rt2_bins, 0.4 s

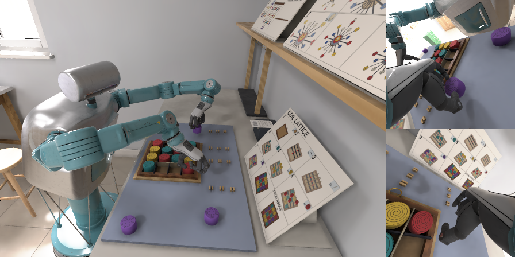R 635 -169 73, 0 1 -100, 95 -31 -1, 33, tips 15 14 109, 16 80 109, 6 43 72. L 625 169 70, 0 0 -100, 51 86 0, 25, tips 17 -19 107, 17 -74 108, 6 -44 67. Base. Camera 690 -771 616, -8 86 -51, 100 10 1

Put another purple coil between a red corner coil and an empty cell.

0 157 68 129 127 128 128 169 128 128 128 128 128 128 128 128 129 95 70 143 128 127 103 228 128 128 128 128 128 128 128 128 126 128 128 128
